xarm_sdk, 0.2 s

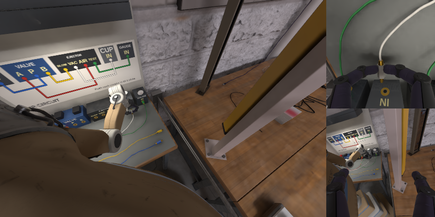R 241 -255 544, 45 78 -44, 76 -59 -27, 126, tips 0 -74 146, 0 74 147. L 398 444 43, 17 -3 -99, -73 67 -15, 8, tips 0 13 130, 0 -11 131. Base. Head 27 51. Camera 81 34 671, 56 29 -78, 45 -89 0
right.set_servo_cartesian([241.4, -255.4, 543.8, -148.6, -59.2, 24.3])
right.set_gripper_position(850)
right.move_thumb(0.0, -74.4, 146.1)
right.move_index(0.0, 73.7, 146.7)
left.set_servo_cartesian([398.4, 444.3, 42.8, -171.6, 5.0, -131.5])
left.set_gripper_position(52)
left.move_thumb(0.0, 12.9, 130.2)
left.move_index(0.0, -11.5, 130.6)
base.move(0.0, 0.0, 0.0)
head.move(27.0, 50.9)

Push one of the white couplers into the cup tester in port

right.set_servo_cartesian([241.3, -255.4, 543.8, -148.6, -59.3, 24.3])
right.move_index(0.0, 73.6, 146.7)
left.set_servo_cartesian([406.1, 455.0, 38.0, -169.4, 0.7, -127.3])
left.set_gripper_position(0)
left.move_thumb(0.0, -3.0, 119.1)
left.move_index(0.0, 12.5, 113.1)
base.move(0.1, 0.2, 0.0)
